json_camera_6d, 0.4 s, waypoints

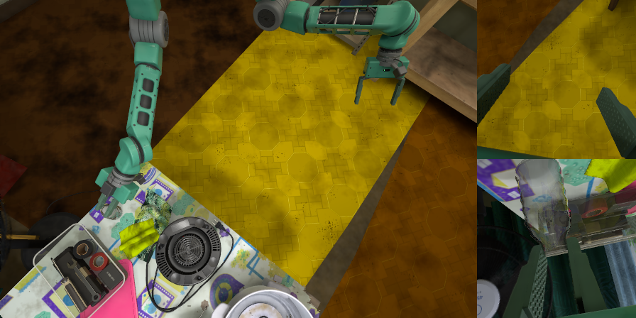R -424 168 756, -54 80 25, 81 58 -11, 24. L 470 -202 835, 8 77 64, -97 -8 22, 104. Base. Camera 902, 10 -33 -94
{"right": {"position": [-0.424, 0.168, 0.756], "rotation": [0.234, -0.147, 0.961, 0.807, 0.581, -0.107], "gripper": 0.024}, "left": {"position": [0.470, -0.202, 0.835], "rotation": [-0.217, 0.637, -0.739, -0.973, -0.077, 0.219], "gripper": 0.104}, "base": [0.000, 0.000, 0.000]}

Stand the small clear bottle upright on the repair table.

{"right": {"position": [-0.424, 0.168, 0.758], "rotation": [0.235, -0.147, 0.961, 0.807, 0.581, -0.108], "gripper": 0.022}, "left": {"position": [0.470, -0.202, 0.835], "rotation": [-0.217, 0.637, -0.739, -0.973, -0.077, 0.219], "gripper": 0.104}, "base": [0.000, 0.000, 0.000]}
